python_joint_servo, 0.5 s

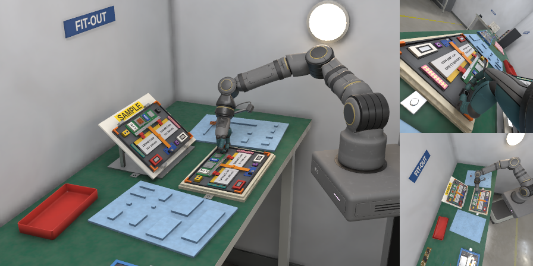R joints 87 69 65 85 -25 64 -84, 423 -232 15, -6 4 -100, 54 84 0, 5, tips 15 26 90, 15 51 92, 5 37 53. Torso joints 495. Base. Camera 716 1253 764, -13 -90 -41, -99 15 -3
arm.servo_j([1.516, 1.202, 1.141, 1.478, -0.432, 1.121, -1.469])
arm.gripper.move(0.005)
arm.move_thumb(0.015, 0.026, 0.090)
arm.move_index(0.015, 0.051, 0.092)
arm.move_middle(0.005, 0.037, 0.053)
torso.move(0.495)
base.move(0.000, 0.000, 0.000)

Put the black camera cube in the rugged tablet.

arm.servo_j([1.520, 1.187, 1.152, 1.481, -0.423, 1.131, -1.463])
arm.gripper.move(0.010)
arm.move_thumb(0.015, 0.023, 0.090)
arm.move_index(0.015, 0.056, 0.092)
arm.move_middle(0.005, 0.037, 0.055)
